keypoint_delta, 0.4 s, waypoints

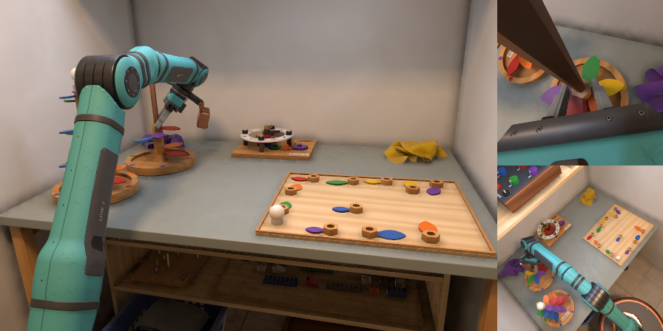R -337 297 1426, -62 77 -17, -27 0 96, 42. Base. Camera 456, -1 31 95, 100 4 0

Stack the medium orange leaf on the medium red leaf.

R526480499500500499500500499 B500500500
